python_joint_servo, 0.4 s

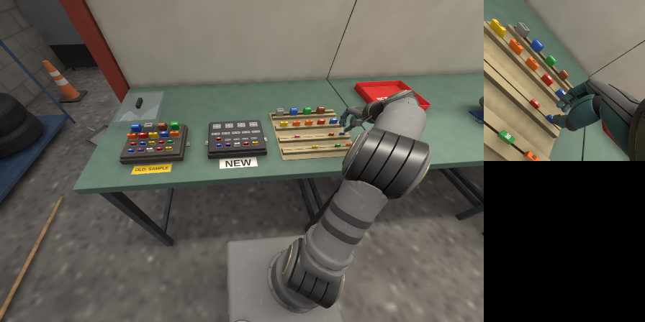R joints 30 21 -16 87 47 48 -68, 502 -276 54, 10 0 -99, 99 0 10, 14, tips 12 26 104, 19 52 106, 5 53 105. Torso joints 403. Base. Camera 15 151 505, 62 -5 -78, -8 -100 0
arm.servo_j([0.518, 0.370, -0.274, 1.524, 0.825, 0.836, -1.191])
arm.gripper.move(0.014)
arm.move_thumb(0.012, 0.026, 0.104)
arm.move_index(0.019, 0.052, 0.106)
arm.move_middle(0.005, 0.053, 0.105)
torso.move(0.403)
base.move(0.000, 0.000, 0.000)

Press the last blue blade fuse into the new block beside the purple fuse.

arm.servo_j([0.541, 0.402, -0.254, 1.556, 0.874, 0.790, -1.262])
arm.move_thumb(0.013, 0.026, 0.104)
arm.move_index(0.019, 0.053, 0.105)
arm.move_middle(0.005, 0.054, 0.105)
